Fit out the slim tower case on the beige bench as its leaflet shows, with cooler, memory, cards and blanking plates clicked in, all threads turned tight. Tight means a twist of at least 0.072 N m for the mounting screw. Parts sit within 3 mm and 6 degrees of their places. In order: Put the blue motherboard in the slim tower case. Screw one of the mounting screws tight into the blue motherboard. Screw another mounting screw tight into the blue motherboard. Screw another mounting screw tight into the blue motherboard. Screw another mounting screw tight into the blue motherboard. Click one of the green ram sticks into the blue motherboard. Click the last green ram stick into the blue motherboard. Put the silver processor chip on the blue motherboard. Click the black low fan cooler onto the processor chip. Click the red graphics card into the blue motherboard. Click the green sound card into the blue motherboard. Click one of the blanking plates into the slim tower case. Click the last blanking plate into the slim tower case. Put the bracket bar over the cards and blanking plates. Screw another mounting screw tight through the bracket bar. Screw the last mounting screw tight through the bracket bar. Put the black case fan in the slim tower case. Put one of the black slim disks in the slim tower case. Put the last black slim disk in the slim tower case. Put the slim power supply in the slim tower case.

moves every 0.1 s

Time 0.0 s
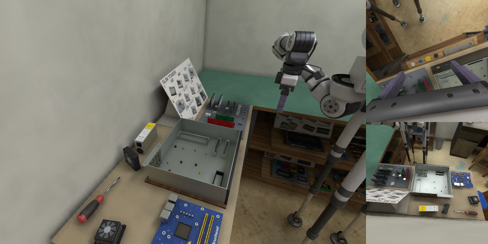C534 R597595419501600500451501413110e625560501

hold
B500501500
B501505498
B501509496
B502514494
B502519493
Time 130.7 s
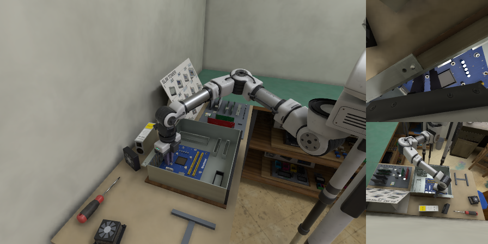C534 R486656401501600500562499578013e561582447

R492500512
R494500506
R500500497501504499500
R503500495501521500500
R501500497500537500500
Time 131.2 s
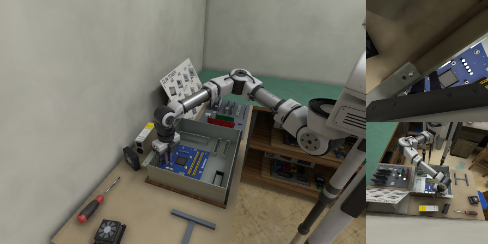C534 R484656402501600500577499564012e560582447

R500500500500529500500
R500501500500512500500
hold
R500500500
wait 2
R500500500500496499500
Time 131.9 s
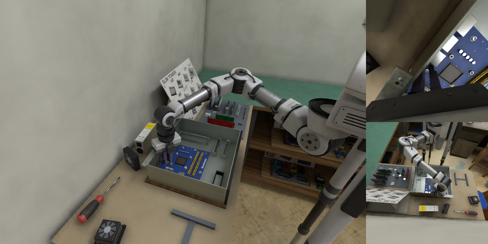C534 R484656401501600500587500549012e560580447

R500500500500479499500
R499500500500463500500
R494500501500471501500
R491500500500488500500
R498500495
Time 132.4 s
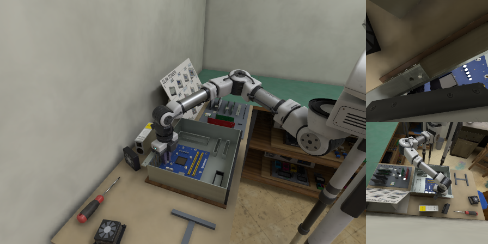C534 R483656402502600500562499578013e559582446

R506500491
R511500494
R510500502
R500500510
R491500512
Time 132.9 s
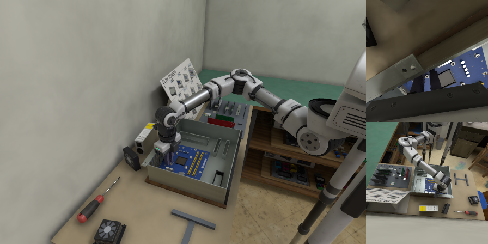C534 R485656401501600500562500579013e561582447

R489500506
R491500497
R500500490
R508500488
R511500494
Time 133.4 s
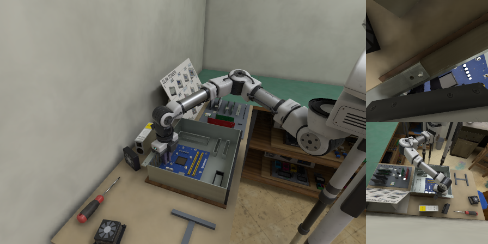C534 R484656401502600501563498578013e559582446

R509500503
R500500510
R492500512
R489501506
R492501497
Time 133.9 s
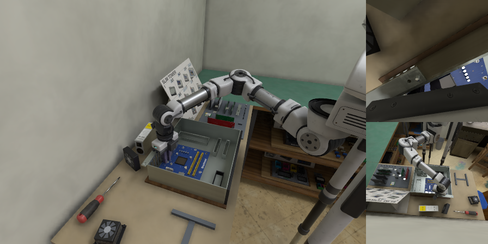C534 R483656403501600500562499578012e560582447

R500500489
R509500488
R511500494
R508500503
R500500511
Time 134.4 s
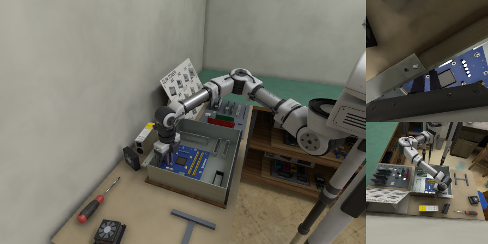C534 R486656401501600500562499578012e561581447

R492500512
R489501506
R492501497
R500500489e496503498
R509500488
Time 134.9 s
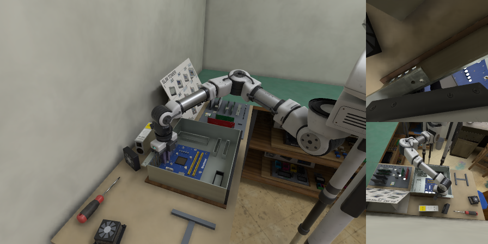C534 R483656402502600500563499578013e559582446

R511500494
R508500503
R500500511
R492500512
R489501506
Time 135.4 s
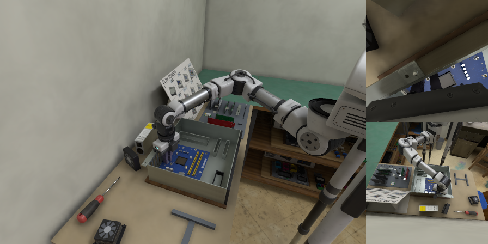C534 R484655402501600499562500578013e560583447

R492501497
R501500489
R509500488
R511500494
R509500503
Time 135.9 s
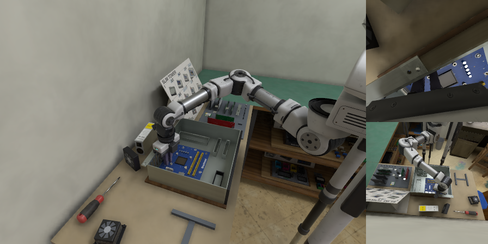C534 R485656401501600501563499578012e560582447

R500500510
R492500512
R494500506
R500500497501504500500
R503500495501521500500
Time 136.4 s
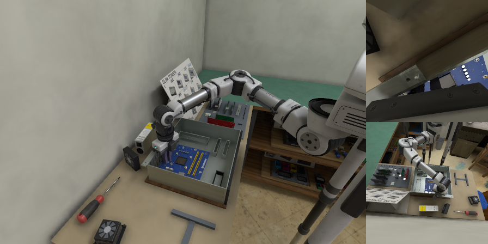C534 R484656402501600500564500577012e560582447

R501500497500537500500
R500500500500529500500
R500500500500512500500
hold
hold
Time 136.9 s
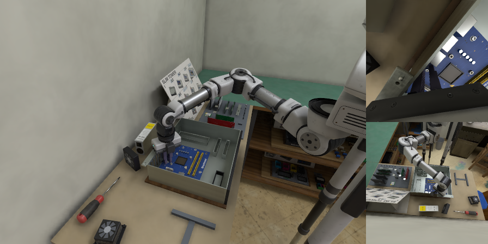C534 R484656401501600500587499549012e560581447

R500501500
R500501500500497500500
R500501500500483500500
R500500500500468500500
R500500501500460500500
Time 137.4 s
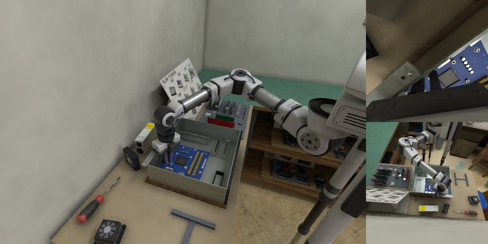C534 R484656401501600500568499573012e560582447

R499500500500459500500
R499500500500459500500
R500501500500461500500
R500501500500475500500
hold
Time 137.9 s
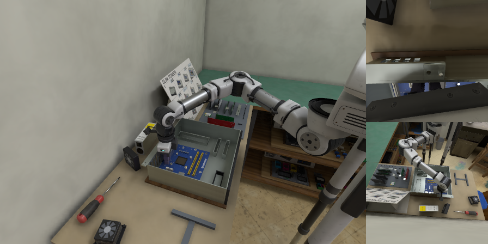C534 R484656402501600500515500599012e560584447

hold
R501500500500500500488
hold
hold
hold
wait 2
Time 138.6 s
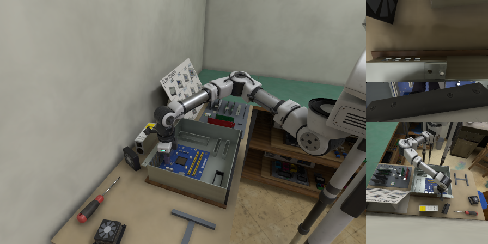C534 R484656401501600500515500599008e560584447

R500500500500505500500
R500500500500511500500
R500500500500513500500
R500500500500513500500
R500500500500513500500
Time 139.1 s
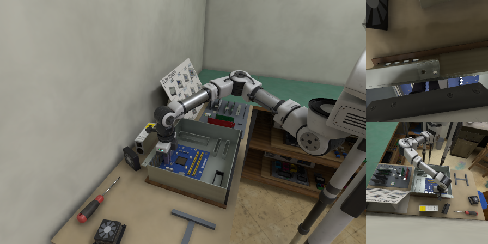C534 R484656401501600500531500595008e560583447

R500500500500513500500
R500500500500513500500
R500500500500513500500
R500500500500513500500
R500500500500512500500
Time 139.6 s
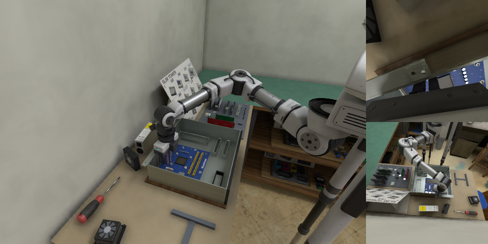C534 R484656401501600500553500585008e560582447

R500500500500509500500
R500500500500506500500
R500500500500505500500
R500500500500505500500
R500500500500504500500
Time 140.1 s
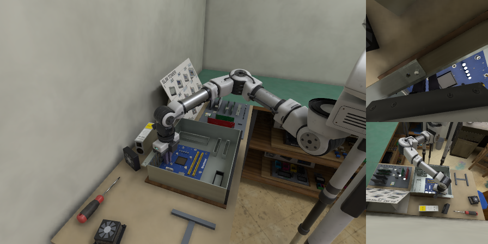C534 R484656401501600500563500577008e560582447

R500500500500504499500
R500500500500508499500
R500500500500511500500
R500500500500509500500
R500500500500506500500
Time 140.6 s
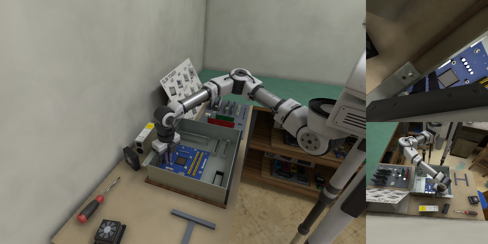C534 R484656401501600500573499568008e560581447

R500500500500505500500
R500500500500505500500
R500500500500504500500
R500500500500504500500
R500500500500508500500
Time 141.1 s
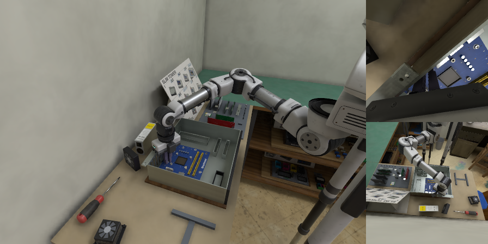C534 R484656401501600500579499562008e560581447

R500500500500511500500
R500500500500513500500
R500500500500513500500
R500500500500513499500e499503500
R500500500500512499500
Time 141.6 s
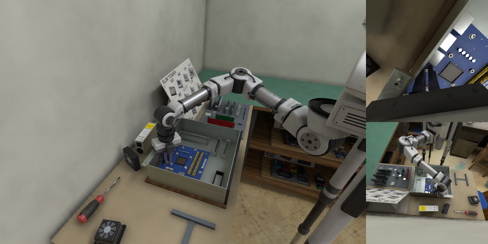C534 R484656401501600500590499543008e560580446

R500500500500508500500
hold
hold
R500500500500500500510
R500500500500500500505
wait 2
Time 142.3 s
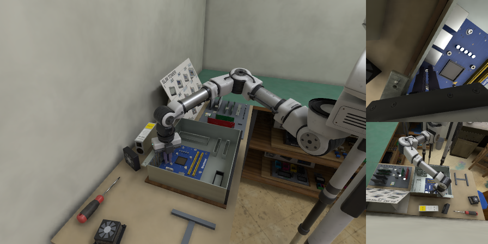C534 R484656401501600500593499536010e560581447

hold
hold
R500500500500497500500
R500500500500485500500
R500501500500472500500
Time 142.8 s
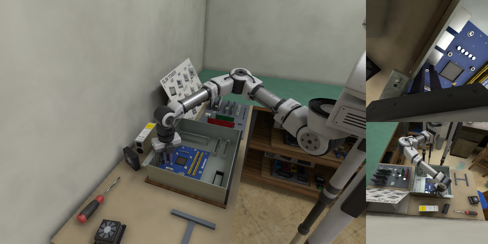C534 R484656401501600500590499544013e560581447

R500501500500466500500
R499500500500467500500
R494500500500479500500
R491500500500492500500
R499500495
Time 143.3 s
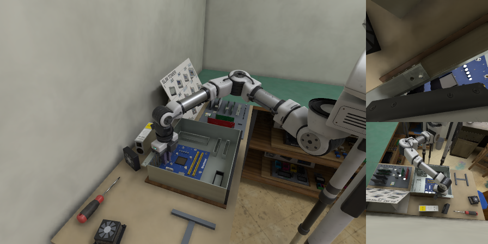C534 R483656402501600501563499578013e559583446

R507500490
R511500494
R509500503
R500500511
R491500512
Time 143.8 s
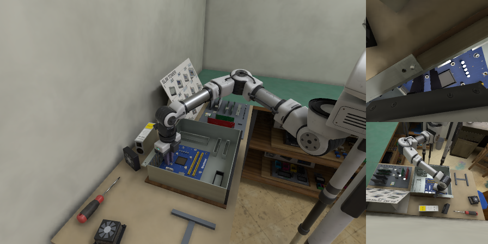C534 R485656401501600500562500578014e561582448

R489500506
R491500497
R500500490
R509500488
R511500494
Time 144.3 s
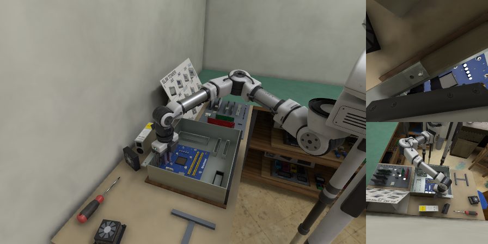C534 R484656401501600501563499578013e559582447

R508500504
R500500511
R492500511
R495501505
R501501497501498499500
